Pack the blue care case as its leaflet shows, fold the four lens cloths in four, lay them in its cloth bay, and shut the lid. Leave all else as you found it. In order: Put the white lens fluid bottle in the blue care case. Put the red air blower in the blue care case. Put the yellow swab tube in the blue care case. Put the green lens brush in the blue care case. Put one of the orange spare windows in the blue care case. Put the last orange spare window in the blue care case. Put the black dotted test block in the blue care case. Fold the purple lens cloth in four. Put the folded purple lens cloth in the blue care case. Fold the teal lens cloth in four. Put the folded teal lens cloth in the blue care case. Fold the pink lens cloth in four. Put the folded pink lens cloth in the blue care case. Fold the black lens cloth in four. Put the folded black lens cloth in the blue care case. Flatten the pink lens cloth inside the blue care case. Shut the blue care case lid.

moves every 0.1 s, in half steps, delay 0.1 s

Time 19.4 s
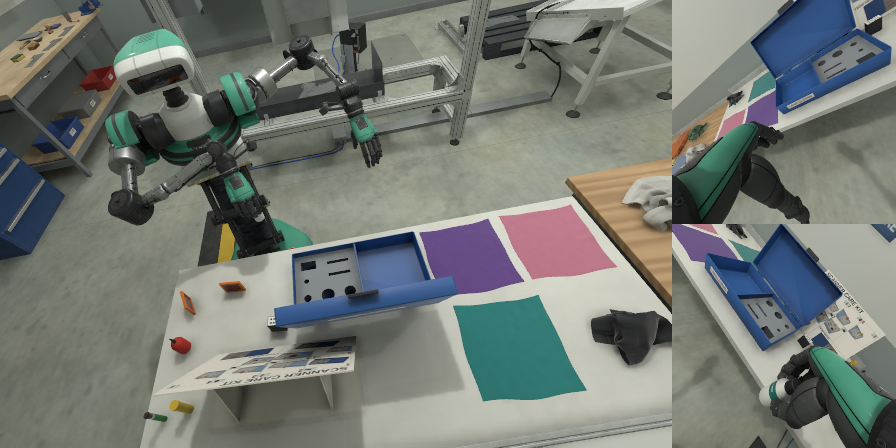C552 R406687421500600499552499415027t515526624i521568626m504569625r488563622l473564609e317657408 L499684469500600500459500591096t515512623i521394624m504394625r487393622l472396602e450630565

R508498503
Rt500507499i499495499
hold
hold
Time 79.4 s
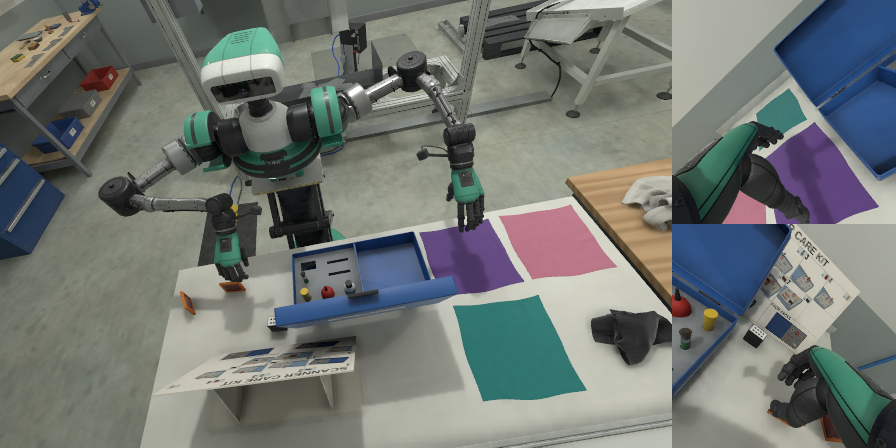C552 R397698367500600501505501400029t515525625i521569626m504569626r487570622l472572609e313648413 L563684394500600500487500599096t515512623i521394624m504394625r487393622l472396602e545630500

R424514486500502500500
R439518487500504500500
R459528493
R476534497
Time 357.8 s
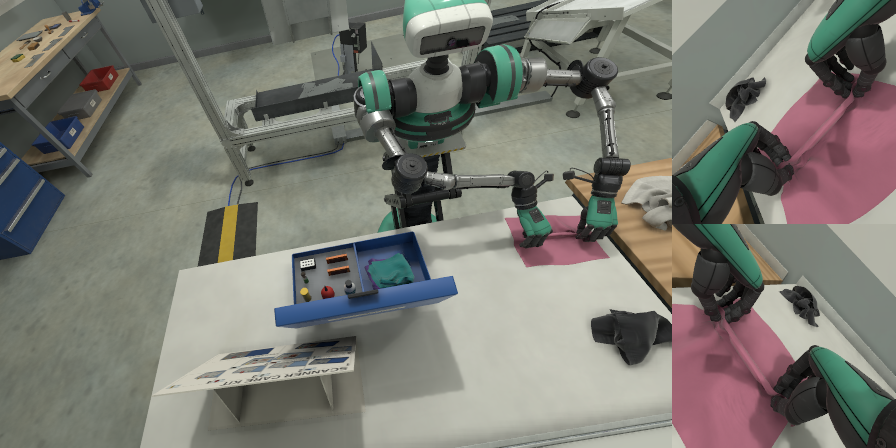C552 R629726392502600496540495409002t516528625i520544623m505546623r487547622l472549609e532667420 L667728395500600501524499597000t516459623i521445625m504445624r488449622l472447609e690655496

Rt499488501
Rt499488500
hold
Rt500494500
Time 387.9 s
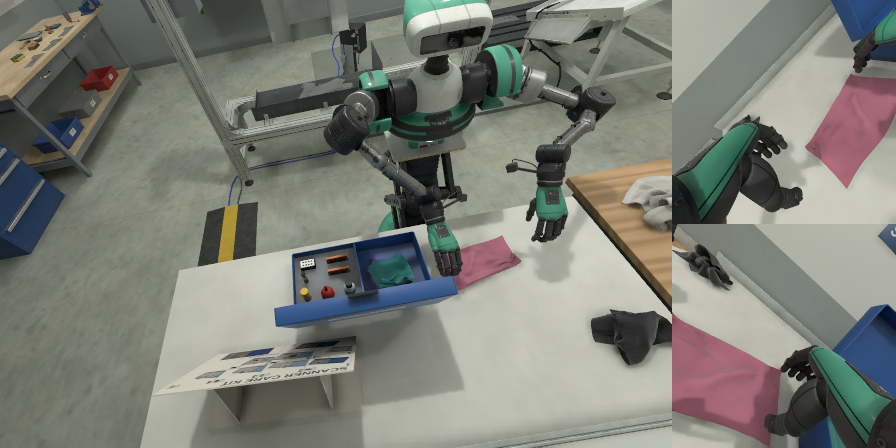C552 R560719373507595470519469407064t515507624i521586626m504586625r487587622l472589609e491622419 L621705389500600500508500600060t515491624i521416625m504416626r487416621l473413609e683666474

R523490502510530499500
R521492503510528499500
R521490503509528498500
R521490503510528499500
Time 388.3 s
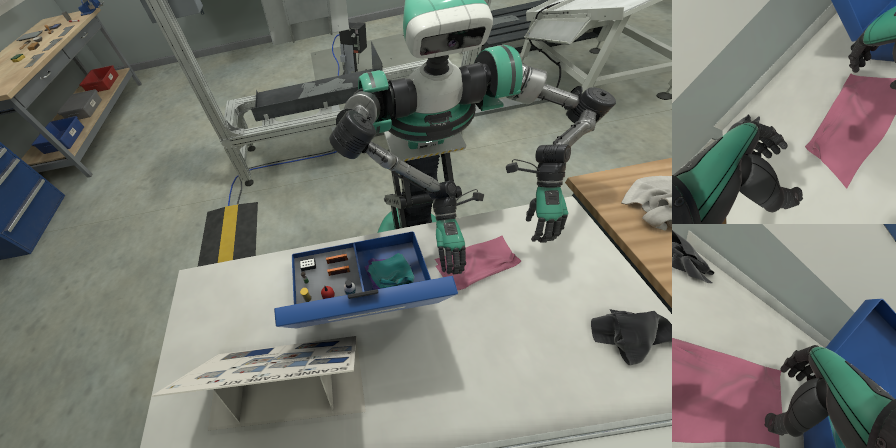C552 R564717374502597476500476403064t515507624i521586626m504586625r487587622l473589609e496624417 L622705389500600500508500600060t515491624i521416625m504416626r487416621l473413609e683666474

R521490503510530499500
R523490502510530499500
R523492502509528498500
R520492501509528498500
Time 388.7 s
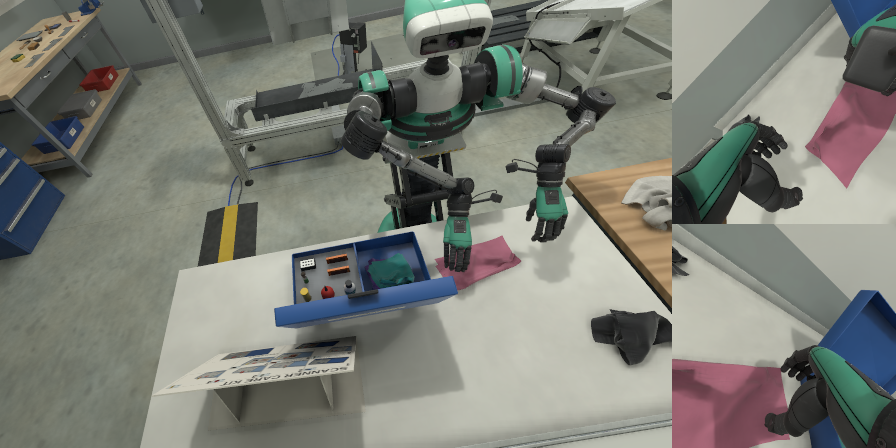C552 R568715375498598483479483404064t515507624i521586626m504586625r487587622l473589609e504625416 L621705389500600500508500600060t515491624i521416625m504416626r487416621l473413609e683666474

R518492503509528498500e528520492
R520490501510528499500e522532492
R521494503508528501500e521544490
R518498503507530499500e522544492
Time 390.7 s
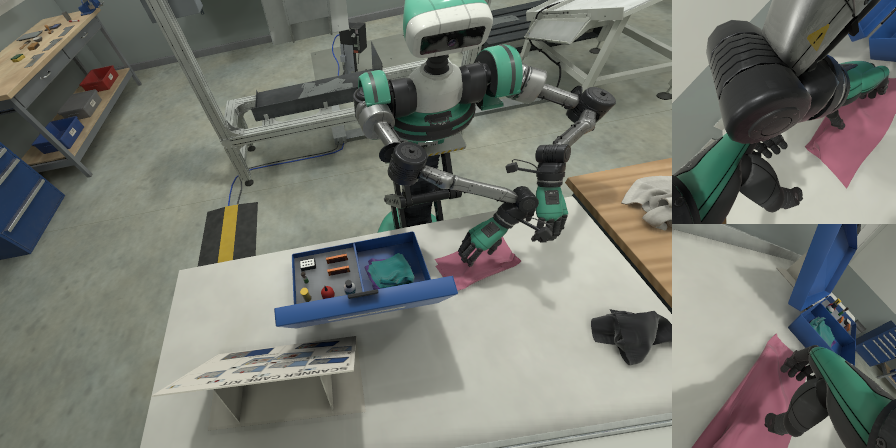C552 R584721377500600501408500460064t515507624i521586626m504586625r487587622l473589609e530654417 L622705389500600500508500600060t515491624i521416625m504416626r487416621l473413609e683666474

Re504510502
R500500500
hold
hold
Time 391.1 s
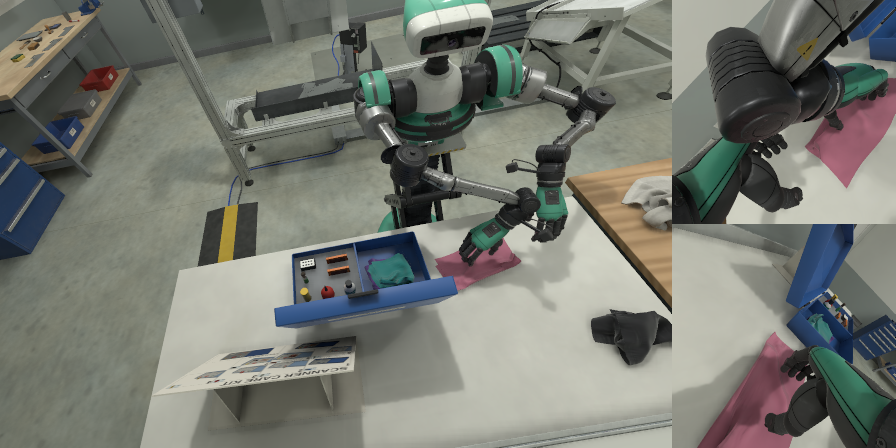C552 R584721377500600501407500462064t515507624i521586626m504586625r487587622l473589609e531656417 L622705389500600500508500600060t515491624i521416625m504416626r487416621l473413609e683666474

R500506503
R500512503
R498516504500502500500
R498516504e500518503
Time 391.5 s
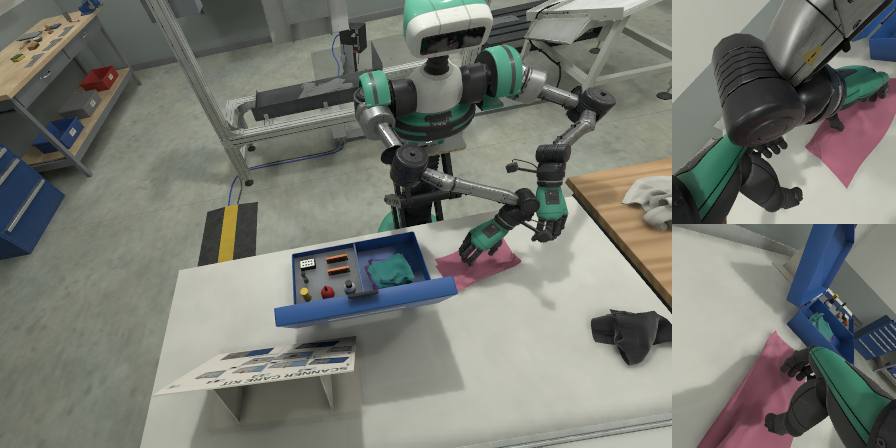C552 R584723378500600501407500462064t515507624i521586626m504586625r487587622l473589609e531657417 L622705389500600500508500600060t515491624i521416625m504416626r487416621l473413609e683666474

R500516503e497522505
R498516501e498520504
R498512501e500512503
R498512501
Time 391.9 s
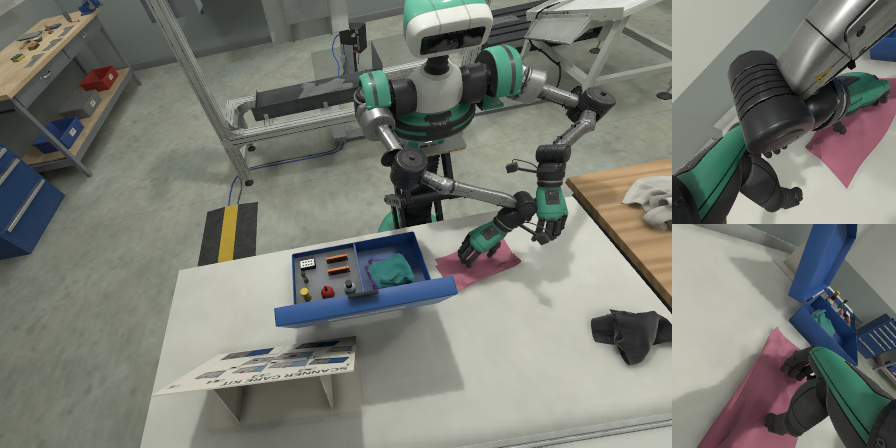C552 R584726378500600501407500463064t515507624i521586626m504586625r487587622l473589609e531660418 L622705389500600500508500600060t515491624i521416625m504416626r487416621l473413609e683666474

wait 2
R500502500
R500504500
Rm501501500
hold
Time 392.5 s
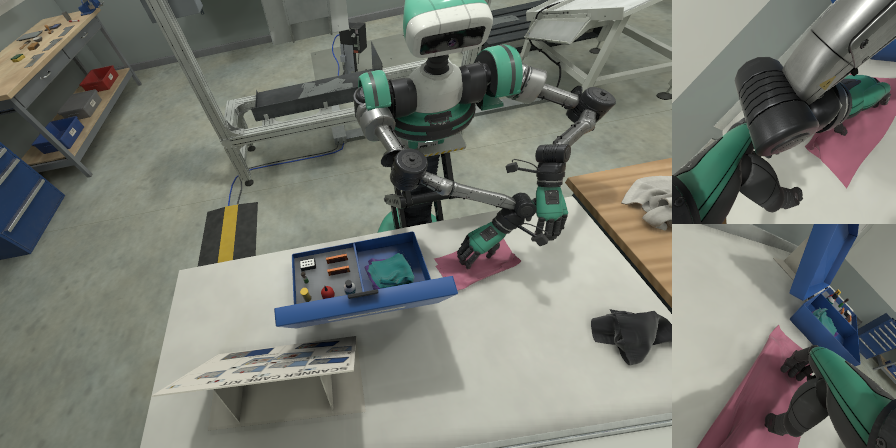C552 R584727378500600500407500463064t515507624i521586626m504586625r487587622l473589609e531661418 L621705389500600500508500600060t515491624i521416625m504416626r487416621l473413609e683666474

hold
Rt500506500i500495499m500494500r500495500l500497500
Rt500512500i500490500m500489500r500489500l500491500
Rt500502500i499500500m500499500r500494500l500495499
R500504500t501508500i500498500m500499500r500495500l500495498
Rt501513499i500495500m500498500r500497500l499497499
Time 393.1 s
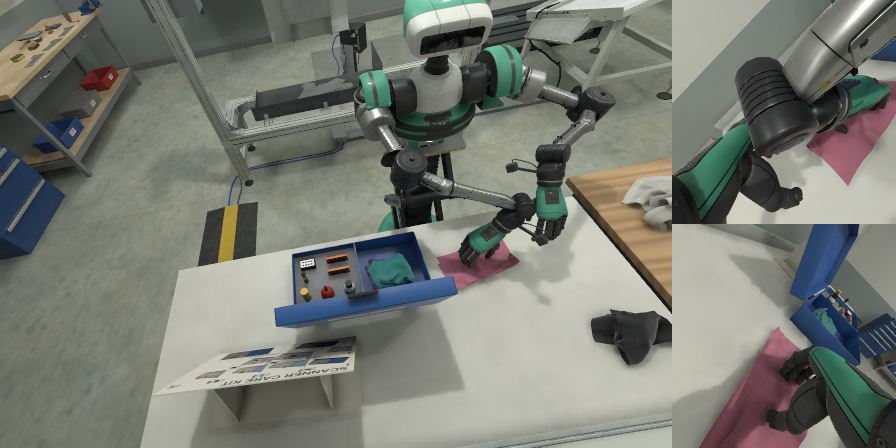C552 R584727378500600500407501463054t515512624i521581625m504581625r487579622l473580610e531661418 L622705389500600500508500600060t515491624i521416625m504416626r487416621l473413609e683666474

Rt501516498i500491499
Rt501514498i500492499m500495500r500497500l500497500
Rt501510498i500492499m500494499r500495500l500495500
Rt500506499m500494500r500494500l500495500
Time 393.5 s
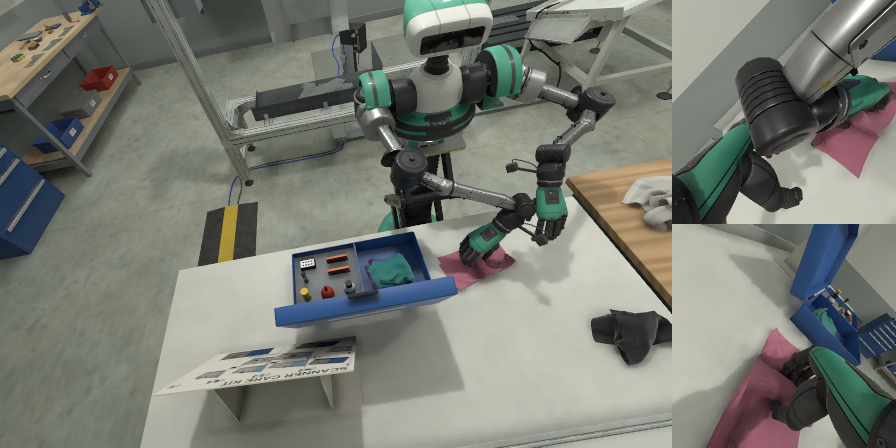C552 R584727378500600500407500463031t516528623i521573625m504576625r488575622l472576609e531661418 L621705389500600500508500600060t515491624i521416625m504416626r487416621l473413609e683666474

Rt500502500r500495500l500495500
Rt500498501r500496500l500496500
Rt500497502m500498501r500496500l500496500
Rt500496502i500500501m500499501
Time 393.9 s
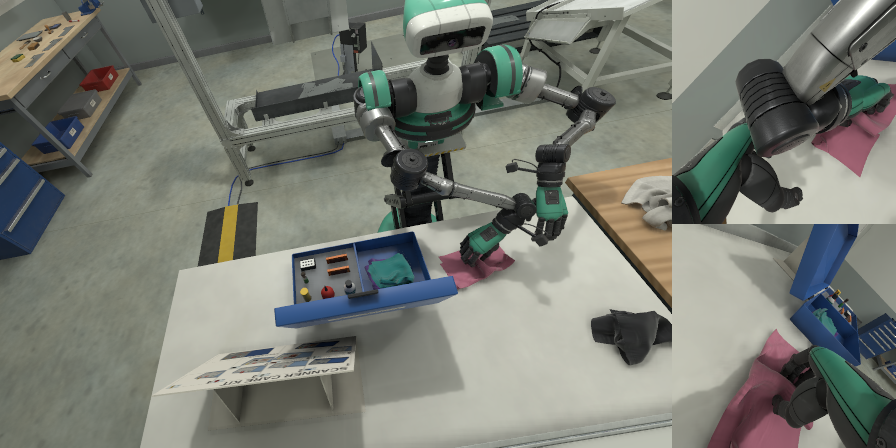C552 R584727378500600500407500463024t516531622i521569624m504571624r488568622l472570609e531661418 L621705389500600500508500600060t515491624i521416625m504416626r487416621l473413609e683666474

Rr500498500
Rm500499500r500498500l500498500
Rt499497500i500499500m500498500r500497500l500497500
hold
hold
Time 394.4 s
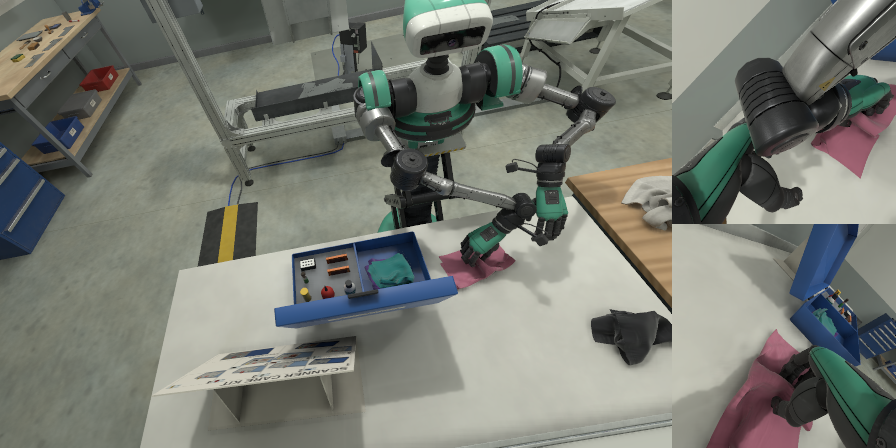C552 R584727378500600500407500463025t515529623i521568625m504569625r488564622l472566609e531661418 L621705389500600500508500600060t515491624i521416625m504416626r487416621l473413609e683666474

Rt500498501
hold
Rt500501500i500499500
Rt500505499i500496500m500498500
Rt501510497i500494498m500496499
Rt501511497i500493498r500499500l501499500
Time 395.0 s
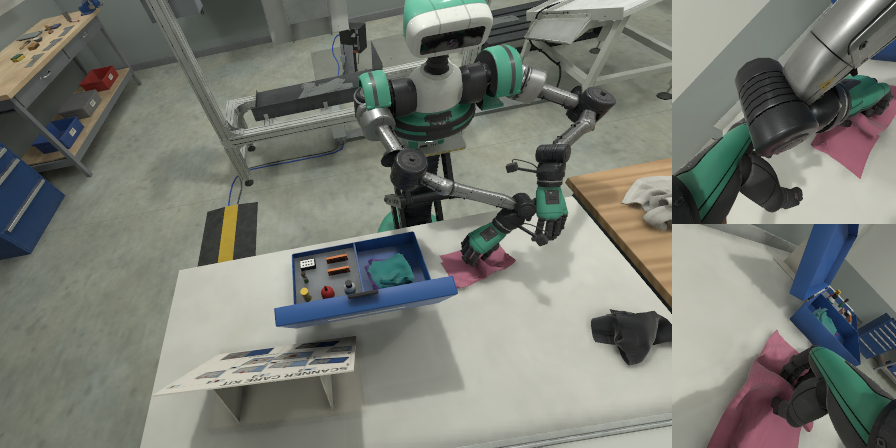C552 R584727378500600500407500463018t516533623i521564625m504567625r488563622l472565609e531661418 L622705389500600500508500600060t515491624i521416625m504416626r487416621l473413609e683666474

Rt501509498i500495499m500497499l501498500
Rt500504499r500499500
Rt500502500i500498500m500498500r500498500
Rt500502500i500498500r500498500l500498500
Ri500498500m500498501r500498500
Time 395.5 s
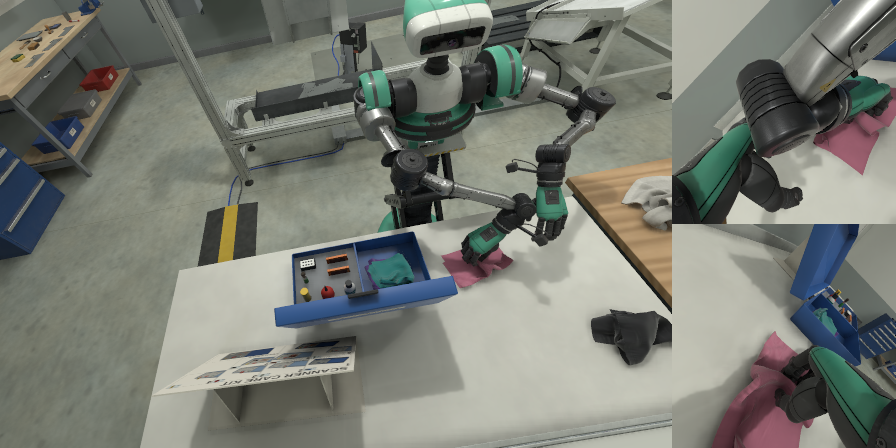C552 R584727378500600500407500463005t516541621i521559624m504563624r488561622l473563609e531661418 L621705389500600500508500600060t515491624i521416625m504416626r487416621l473413609e683666474

Rt500503500i500498500r500498500l500498500
Rt500503499i500497499m500498500r500498500l500498500
Rt500503499m500498500r500498500l500498500
Rt500503499i500497500m500498500r500498500l500498500
Ri500497500
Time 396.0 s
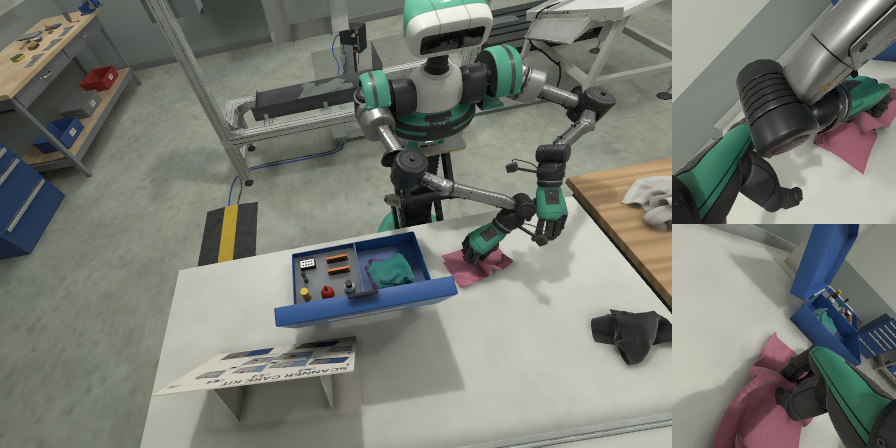C552 R584727378500600500407500463001t516542621i521558624m504560624r488558622l473559609e531661418 L621705389500600500508500600060t515491624i521416625m504416626r487416621l473413609e683666474

Rm500498500
Rt500504499i500496499r500499500l500499500
Rr500498500
Rt500505499m500498500l500498500
hold
Ri499495499r500499500
Rt500506498m500498499r500499500l500499500
R500498500
R498490501i500494498m500498499r500499500l500499500
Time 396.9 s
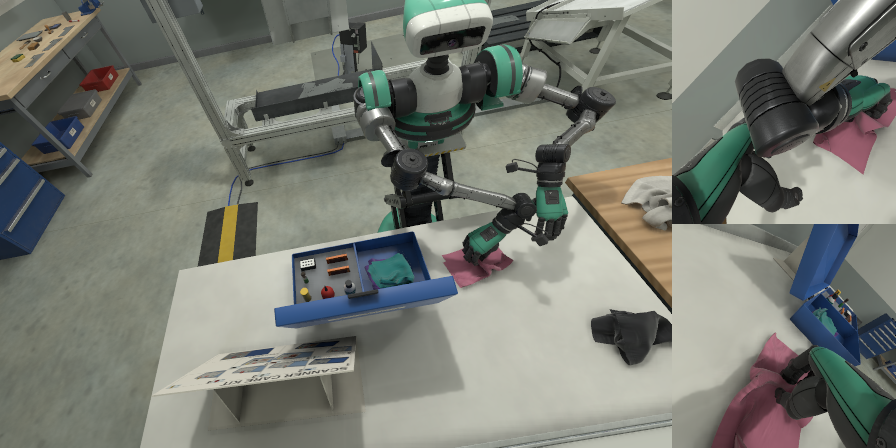C552 R584727378500600500407500463000t516543622i520557625m504558624r488555622l472556609e531661418 L622705389500600500508500600060t515491624i521416625m504416626r487416621l473413609e683666474

R498476501m500498500
R497462500
R496452501t500507498r500499500
R494450502m500498499l500499500
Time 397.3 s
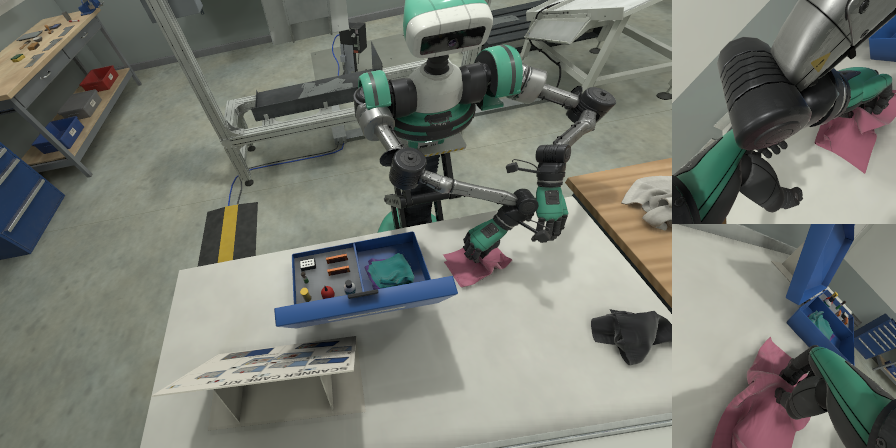C552 R584720378500600500407500463000t516543622i521557625m504557625r488554622l472556609e529658417 L622705389500600500508500600060t515491624i521416625m504416626r487416621l473413609e683666474

R491448502
R487450503i500493498m500497499r500499500
R486450502e482468492
R484450503500502500500t500507497e485458492
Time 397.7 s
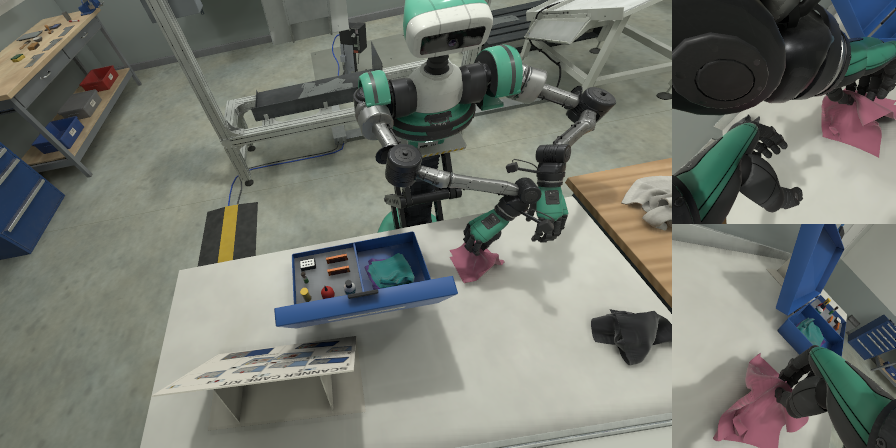C552 R581710379500600500407500463000t516543622i521557625m504556624r488553622l472555609e526652415 L622705389500600500508500600060t515491624i521416625m504416626r487416621l473413609e683666474

R484450503t500508497l500499500e486450493
R483450502e483450496
R483452502e485450497
R479454503e480450499
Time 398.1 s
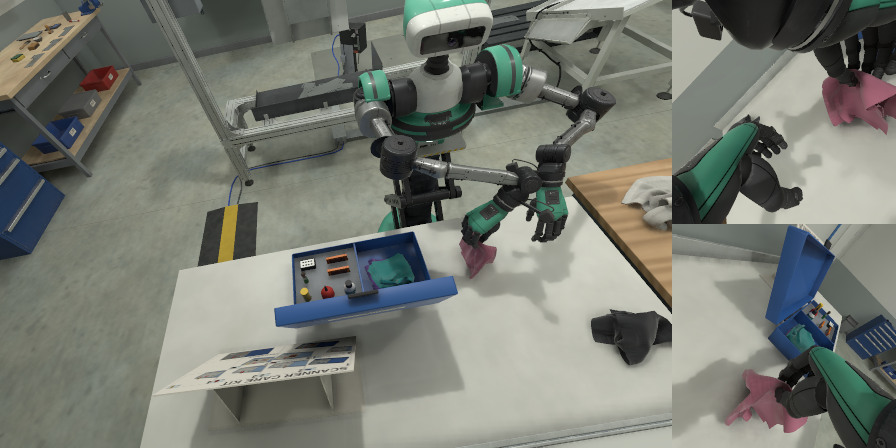C552 R578700379500600500407500464000t516543622i521557625m504556624r488553622l472554609e522642414 L622705389500600500508500600060t515491624i521416625m504416626r487416621l473413609e683666474

R474458501500502500500e479452500
R469462501500504500500e477454501
R464466502500506500500e470452505
R460468503500506500500e470454505
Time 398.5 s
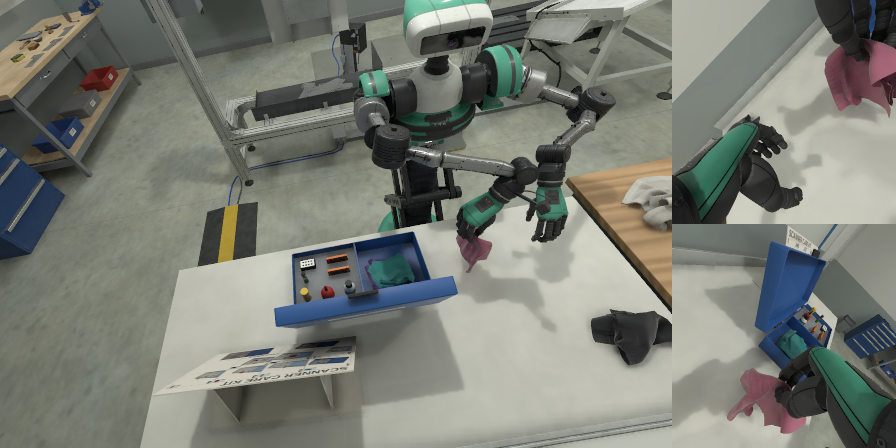C552 R572693379500600500406500466000t516543622i521557625m504556624r488553622l472554609e517632415 L622705389500600500508500600060t515491624i521416625m504416626r487416621l473413609e683666474

R459470501500506500500e468456506 Le500502500
R460474500503506500500e472462508
R466476500e479460510
R474482501500504500500e487468509
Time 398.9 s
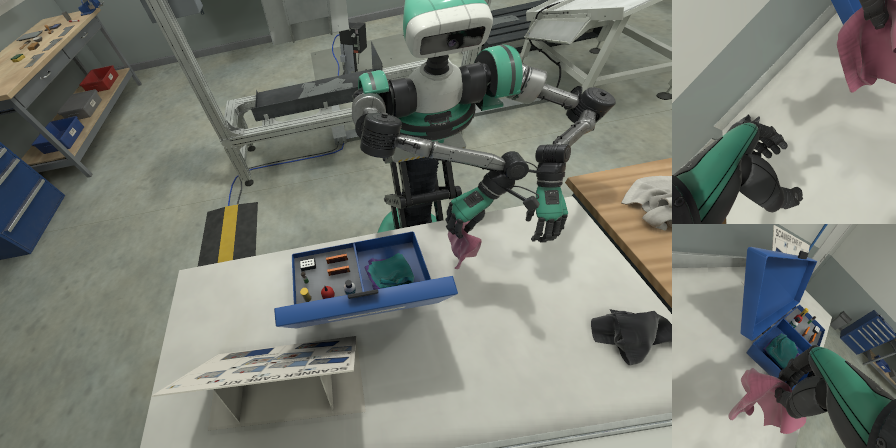C552 R564687379500600500405500469000t516543622i521557625m504556624r488553622l472554609e511623416 L621705389500600500508500600060t515491624i521416625m504416626r487416621l473413609e683666474

R483486502e491476508
R491494502
hold
R499500498501500502500
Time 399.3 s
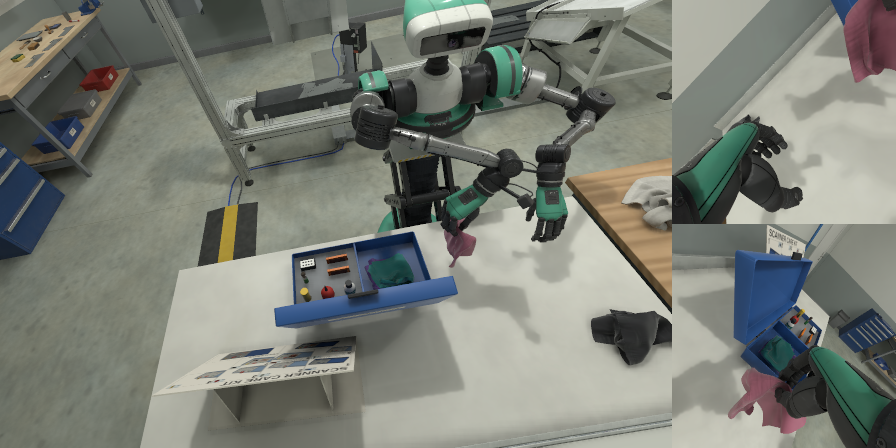C552 R562686380500600500404500471000t516543622i521557625m504556624r488553622l472554609e509620417 L621705389500600500508500600060t515491624i521416625m504416626r487416621l473413609e683666474

hold
hold
R501498502
hold
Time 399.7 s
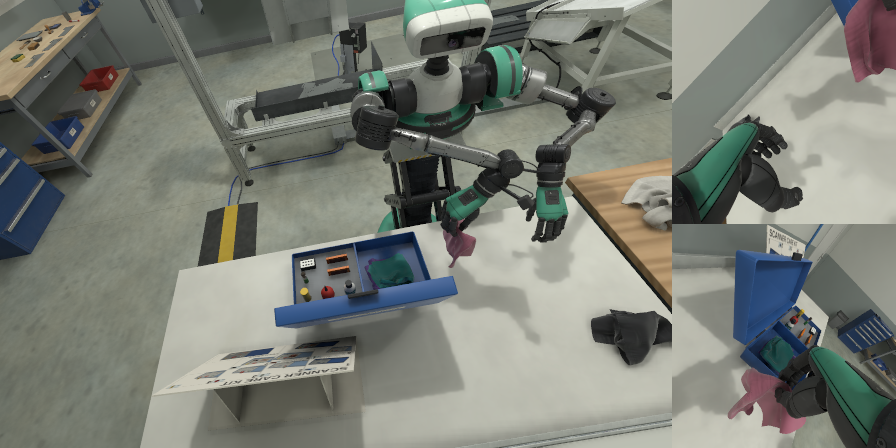C552 R562686379499600500404499471000t516543622i521557625m504556624r488553622l472554609e509620417 L621705389500600500508500600060t515491624i521416625m504416626r487416621l473413609e683666474

hold
R500500500
hold
hold
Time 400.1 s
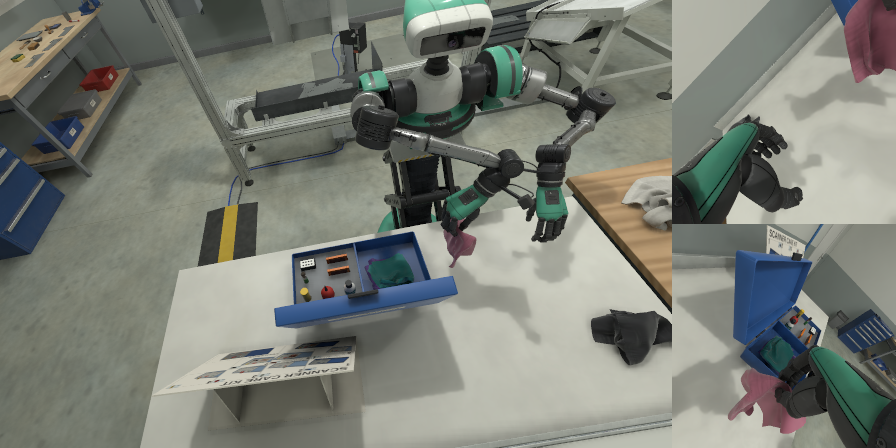C552 R562686379499600500404500471000t516543622i521557625m504556624r488553622l472554609e509620417 L622705389500600500508500600060t515491624i521416625m504416626r487416621l473413609e683666474

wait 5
R490496501
R477492501499502498500e484482506
R463488503499506498500e474470512
R453486504500508500500e473460518
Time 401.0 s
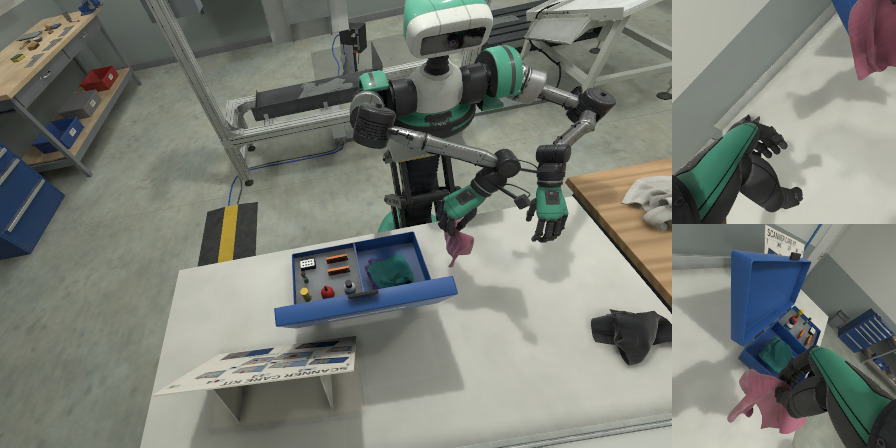C552 R558684380500600500404500472000t516543622i521557625m504556624r488553622l472554609e506617419 L622705389500600500508500600060t515491624i521416625m504416626r487416621l473413609e683666474

R450488503500508500500e469468516
R449490502500508500500e465476514
R447494503501506502500
R446498502501506502500
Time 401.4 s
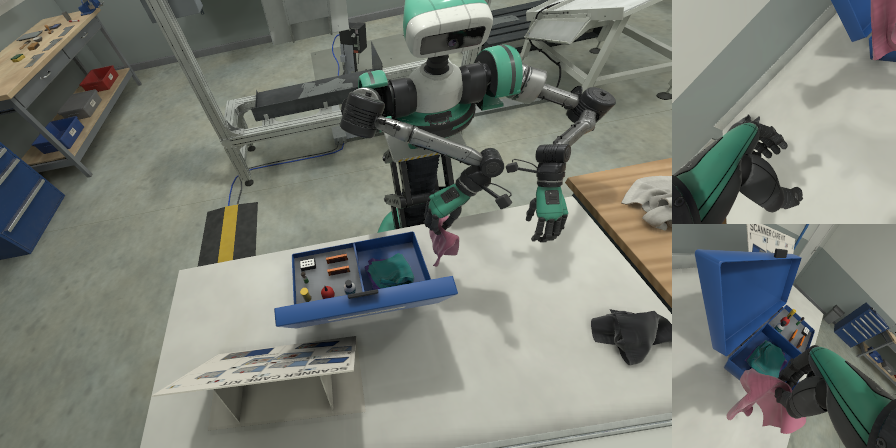C552 R547683380500600500403500477000t516543622i521557625m504556624r488553622l472554609e499612422 L622705389500600500508500600060t515491624i521416625m504416626r487416621l473413609e683666474

R448502500500508500500
R448506500500508500500
R452510499500506500500
R457516500501506502500
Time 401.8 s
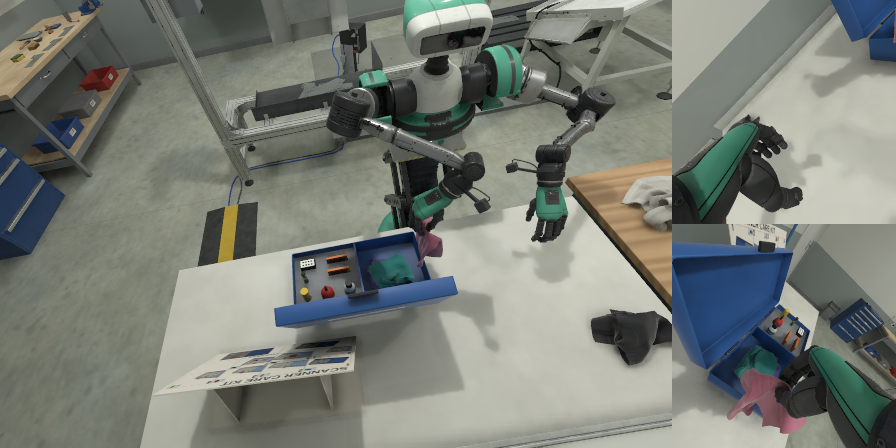C552 R537684380500600500402500482000t516543622i521557625m504556624r488553622l472554609e490612423 L621705389500600500508500600060t515491624i521416625m504416626r487416621l473413609e683666474

R467526499501506502500
R477534501
R487540500500502500500
R493542501
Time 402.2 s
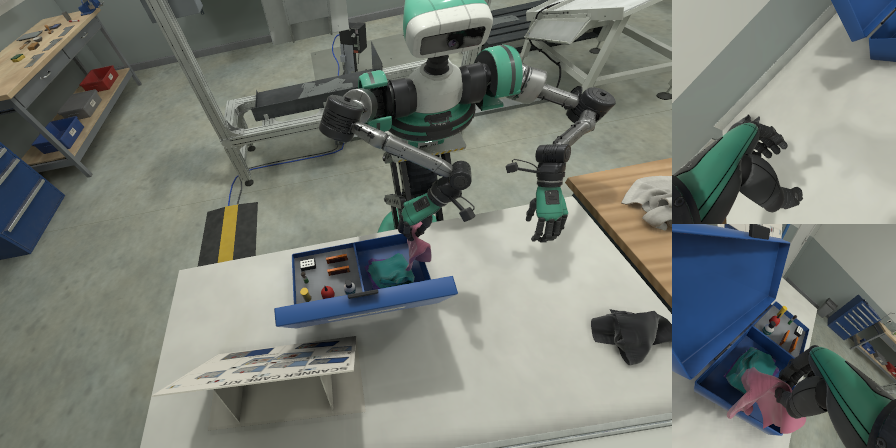C552 R532690380500600501401500485000t516543622i521557625m504556624r488553622l472554609e487615423 L621705389500600500508500600060t515491624i521416625m504416626r487416621l473413609e683666474

R497538500
R497532503500502500500
R492524499500502497500
R485520497499502496500
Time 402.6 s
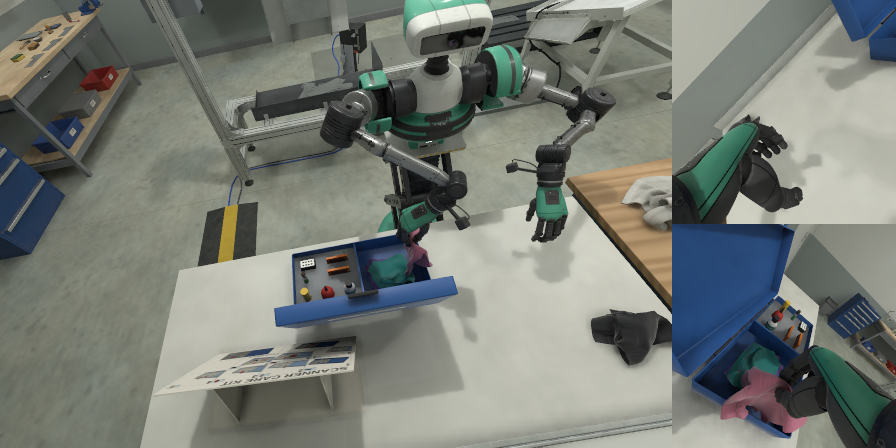C552 R531697380500600501401500486000t516543622i521557625m504556624r488553622l472554609e487618421 L622705389500600500508500600060t515491624i521416625m504416626r487416621l473413609e683666474

R480520499500502494500
R479520500
R479518500500502494500
R479518497
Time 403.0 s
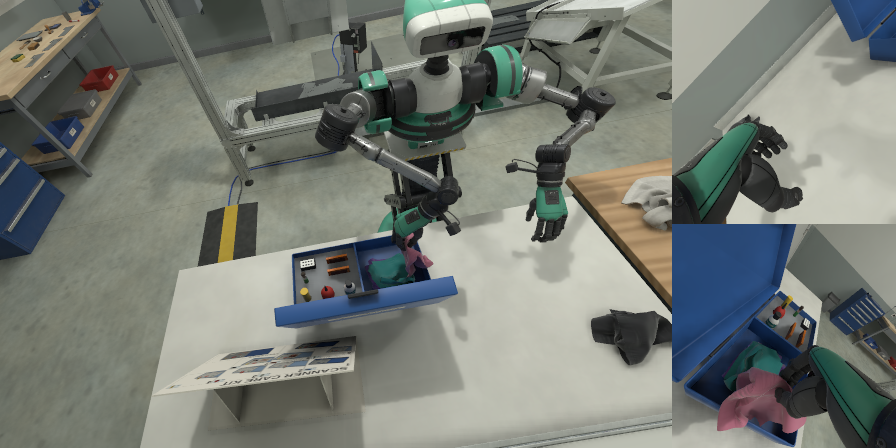C552 R527701380504600501401504487000t516543622i521557625m504556624r488553622l472554609e483620422 L621705389500600500508500600060t515491624i521416625m504416626r487416621l473413609e683666474

R477516498500500494500
R477516498500500494500
R475514498500500494500
R475514498500500494500
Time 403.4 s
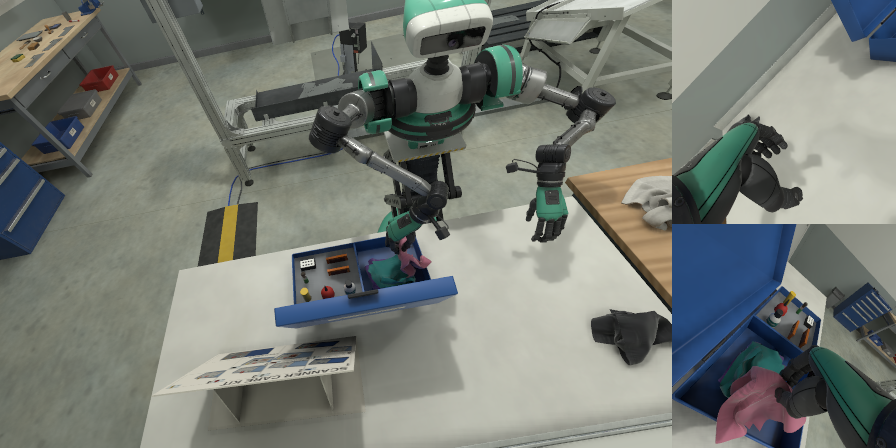C552 R522705379507600501401508488000t516543622i521557625m504556624r488553622l472554609e478622423 L621705389500600500508500600060t515491624i521416625m504416626r487416621l473413609e683666474

R476514497500500494500
R476514497502500496500
R476514497502500496500
R475516498
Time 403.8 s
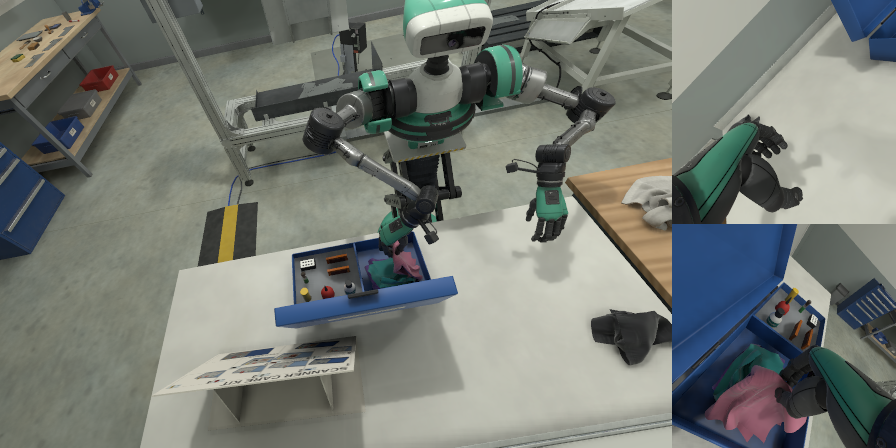C552 R518708378511599502401511488000t516543622i521557625m504556624r488553622l472554609e473624425 L621705389500600500508500600060t515491624i521416625m504416626r487416621l473413609e683666474

R476516500500500497500
R477516498499500496500e474520509
R479516497e475524508
R477518498500500497500e475526508
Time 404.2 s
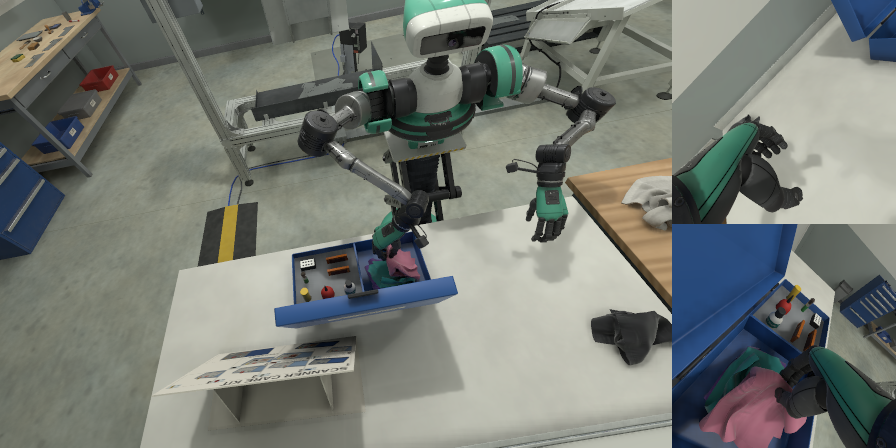C552 R513711378514599502402514488000t516543622i521557625m504556624r488553622l472554609e469627427 L622705389500600500508500600060t515491624i521416625m504416626r487416621l473413609e683666474

R479518500
R479516497500500497500
R479520500500500497500
R477518498500500497500e479518510
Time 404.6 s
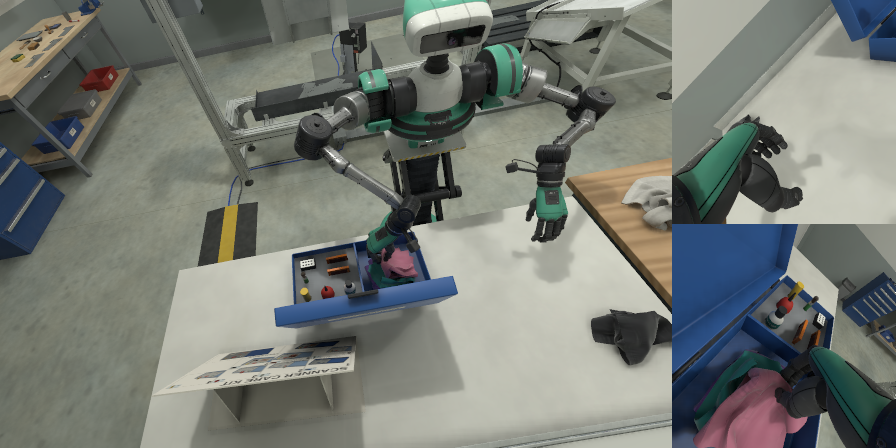C552 R509715377515599502402516488000t516543622i521557625m504556624r488553622l472554609e465631428 L621705389500600500508500600060t515491624i521416625m504416626r487416621l473413609e683666474

R480514499500500497500
R485512497
R493504498
hold
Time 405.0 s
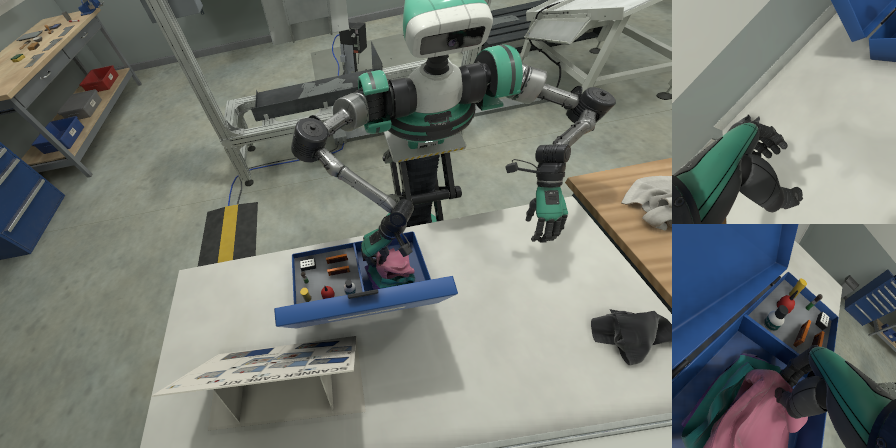C552 R506718377517599502402517488000t516543622i521557625m504556624r488553622l472554609e463633430 L621705389500600500508500600060t515491624i521416625m504416626r487416621l473413609e683666474

hold
R498500501
Rt500506498i499494498m500499500r500501500l500501500
Rt500497500i499502499m500505500r499508501l499508501
R500500500t499483502i500512501m500514501r500517501l499518501
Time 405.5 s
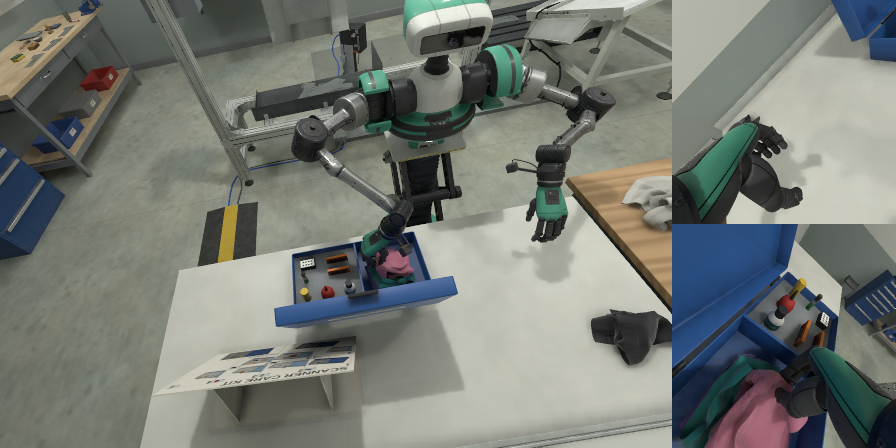C552 R505718377517599502402517488000t516542622i521557625m504557625r487555622l472556609e463633430 L621705389500600500508500600060t515491624i521416625m504416626r487416621l473413609e683666474

R497500500t499477502i500517501m500516501r500520500l500518500
Rm500512501r501513499l501511500
R494498500m500506500r500507499l501507499
hold
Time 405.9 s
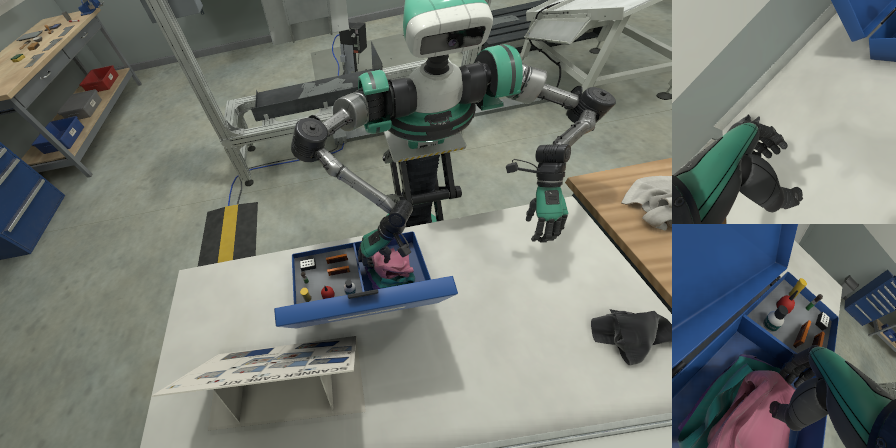C552 R505718377517599502402517488038t515521624i521574626m504574626r488574622l472574610e462633430 L621705389500600500508500600060t515491624i521416625m504416626r487416621l473413609e683666474

R496494501
R497492500
R500490500
R500484500
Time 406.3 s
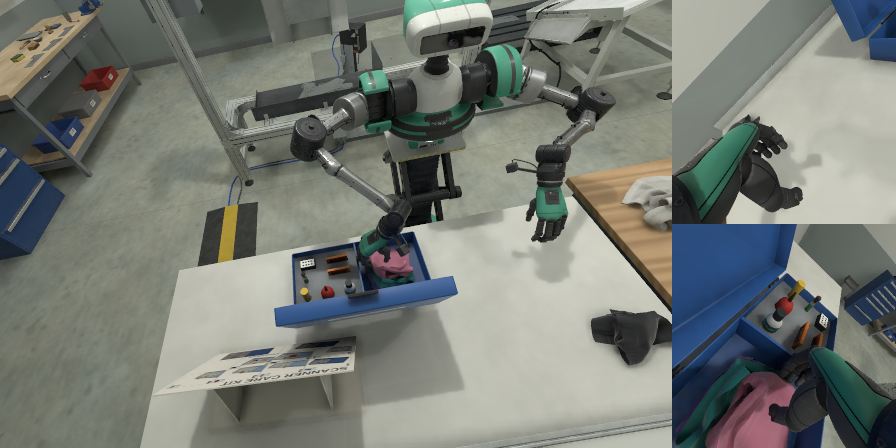C552 R504716377517599502402517488040t515519624i521574626m504574625r487575622l472577609e462633430 L621705389500600500508500600060t515491624i521416625m504416626r487416621l473413609e683666474

R501474502
R503466500
R506460500500498500500
R510458499500496503500
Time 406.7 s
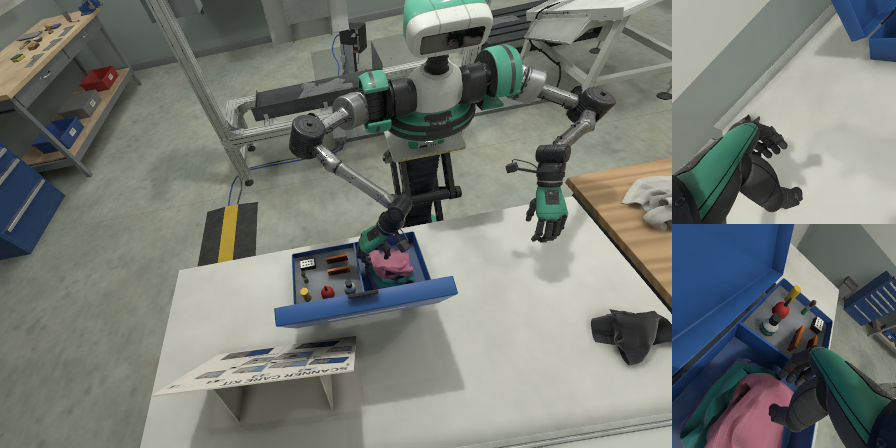C552 R505710377517599502402517487040t515519624i521574626m504574625r487575622l472577609e461631432 L621705389500600500508500600060t515491624i521416625m504416626r487416621l473413609e683666474

R516462500498490507500
R521470500498486510500
R523474502498482510500
R523476502498482510500
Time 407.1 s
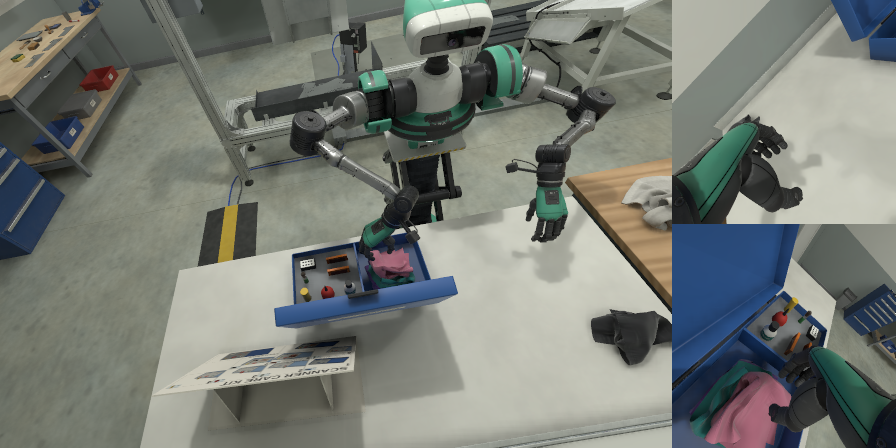C552 R508704377511599502403511478040t515519624i521574626m504574625r487575622l472577609e463628431 L622705389500600500508500600060t515491624i521416625m504416626r487416621l473413609e683666474

R523476502496484511500
R523476502496484511500
R520478501498486510500
R516482500499488508500
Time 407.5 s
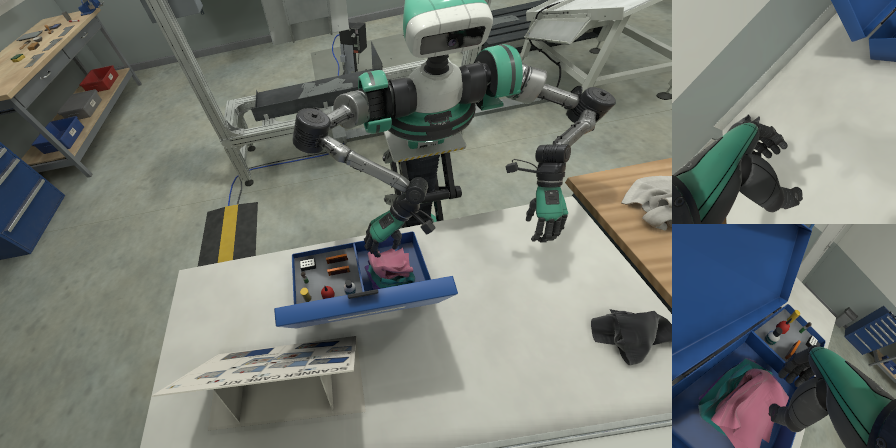C552 R512699377503600501406503467040t515519624i521574626m504574625r487575622l472577609e466625429 L621705389500600500508500600060t515491624i521416625m504416626r487416621l473413609e683666474

R513486500500490506500
R508490501498492504500
R504494502
hold
